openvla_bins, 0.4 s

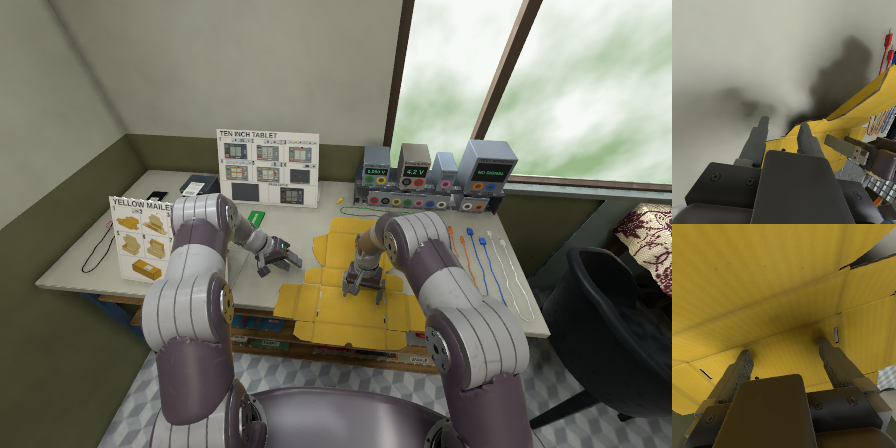R 81 225 860, -3 77 64, 97 19 -18, 94. L -143 133 898, 52 50 69, 85 -30 -43, 42. Base. Camera 791, 0 -69 -72

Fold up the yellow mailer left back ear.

128 128 128 128 128 128 255 148 143 148 124 150 114 0 128 128 128
